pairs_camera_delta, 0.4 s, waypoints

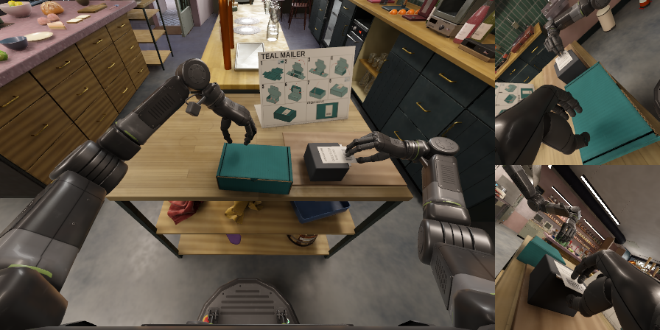R 352 -29 624, -70 30 65, -67 -59 -44, 26, tips 15 26 125, 23 67 126, 6 67 125, -10 40 66, -21 39 60. L -30 -79 594, 0 64 77, -100 -3 3, 36, tips 15 -21 124, 21 -72 126, 4 -73 125, -12 -73 122, -27 -75 110. Base. Head 0 49. Camera 1400, 0 -64 -77

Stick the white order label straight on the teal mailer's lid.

R: position x=+0 y=+0 z=+0 rotation rx=+0.1 ry=+0.0 rz=-0.5 grip=-15 thumb thumb_x=+0 thumb_y=+8 thumb_z=+0 index index_x=+0 index_y=-9 index_z=+0 middle middle_x=+0 middle_y=-8 middle_z=+0 ring ring_x=+0 ring_y=+0 ring_z=+0 little little_x=+0 little_y=+0 little_z=+0 | L: position x=+0 y=+0 z=+0 rotation rx=+0.1 ry=-0.2 rz=+0.0 grip=+1 thumb thumb_x=+0 thumb_y=+0 thumb_z=+0 index index_x=+0 index_y=+0 index_z=+0 middle middle_x=+0 middle_y=+0 middle_z=+0 ring ring_x=+0 ring_y=+0 ring_z=+0 little little_x=+0 little_y=+0 little_z=+0 | base forward=+0 left=+0 turn_left=+0.0 | head pan=+0.2 tilt=-0.1
